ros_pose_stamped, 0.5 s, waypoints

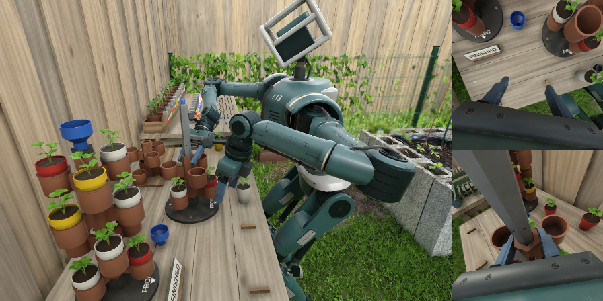R 445 122 204, 42 72 -55, 86 -51 0, 46. L 318 346 212, 24 -13 -96, -51 -86 -1, 75. Base. Camera 341 955 611, -4 -91 -41, -100 5 -2
right_pose: {position: {x: 0.4455, y: 0.1224, z: 0.2038}, orientation: {x: -0.763, y: -0.437, z: -0.413, w: 0.237}}
right_gripper: {position: 0.0457}
left_pose: {position: {x: 0.3183, y: 0.3455, z: 0.2119}, orientation: {x: 0.956, y: -0.261, z: 0.132, w: 0.032}}
left_gripper: {position: 0.0750}
base: {forward: 0.0000, left: 0.0000, turn_left: 0.000}

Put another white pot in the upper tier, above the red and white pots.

right_pose: {position: {x: 0.4356, y: 0.1049, z: 0.2165}, orientation: {x: -0.765, y: -0.436, z: -0.412, w: 0.235}}
right_gripper: {position: 0.0578}
left_pose: {position: {x: 0.3236, y: 0.3239, z: 0.2134}, orientation: {x: 0.954, y: -0.266, z: 0.131, w: 0.037}}
base: {forward: -0.0002, left: 0.0001, turn_left: 0.000}
